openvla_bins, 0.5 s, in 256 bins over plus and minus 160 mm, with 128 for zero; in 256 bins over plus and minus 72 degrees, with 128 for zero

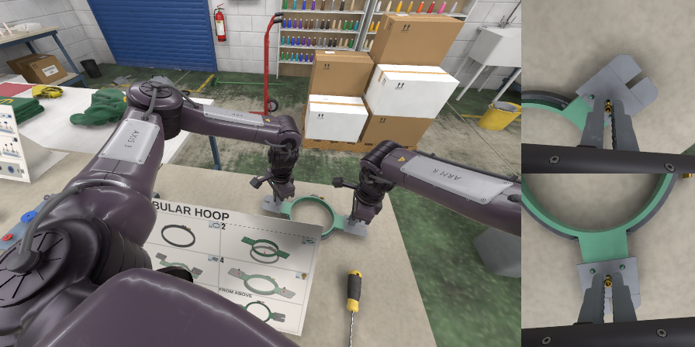R 298 152 655, 0 70 72, 36 -67 65, 8. L 60 95 709, 0 69 72, -44 -65 62, 8. Base. Head 34 46. Camera 625, 0 -69 -72

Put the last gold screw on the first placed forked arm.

128 132 132 128 128 128 0 128 132 132 128 128 128 0 128 128 128 128 128
